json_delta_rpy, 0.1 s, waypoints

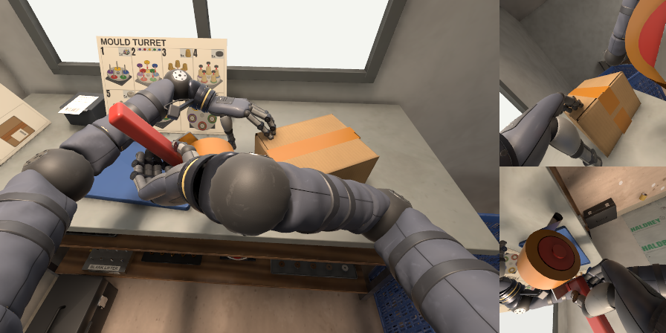R 406 155 1037, 85 52 5, -25 48 -84, 12, tips 26 38 122, 20 69 127, 4 61 126, -12 57 120, -28 56 109. L 607 30 900, -11 -46 -88, 8 88 -47, 96, tips 15 11 123, 21 -100 126, 4 -104 125, -13 -105 122, -28 -103 103. Base. Head 4 46. Camera 129 5 1292, 70 4 -72, 6 -100 0

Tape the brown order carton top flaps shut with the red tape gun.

{"right": {"position": {"x": 21.9, "y": -31.8, "z": 66.9}, "rotation": {"roll": 12.4, "pitch": 6.9, "yaw": -1.5}, "grip": 0.00, "thumb": {"thumb_x": -12.4, "thumb_y": 22.0, "thumb_z": -10.0}, "index": {"index_x": -0.1, "index_y": -26.9, "index_z": -8.9}, "middle": {"middle_x": 1.0, "middle_y": -8.0, "middle_z": -3.5}, "ring": {"ring_x": -0.2, "ring_y": 0.1, "ring_z": -0.3}, "little": {"little_x": 0.7, "little_y": -0.4, "little_z": -0.4}}, "left": {"position": {"x": 0.7, "y": 2.0, "z": -11.8}, "rotation": {"roll": 2.3, "pitch": 0.4, "yaw": -0.1}, "grip": 0.87, "thumb": {"thumb_x": 0.1, "thumb_y": -0.8, "thumb_z": 0.3}, "index": {"index_x": -0.5, "index_y": 11.2, "index_z": 2.0}, "middle": {"middle_x": 1.4, "middle_y": 11.3, "middle_z": 1.7}, "ring": {"ring_x": 0.0, "ring_y": 0.0, "ring_z": -0.1}, "little": {"little_x": -0.1, "little_y": -0.2, "little_z": 0.3}}, "base": {"forward": 0.0, "left": 0.0, "turn_left": 0.1}, "head": {"pan": -0.4, "tilt": -0.2}}
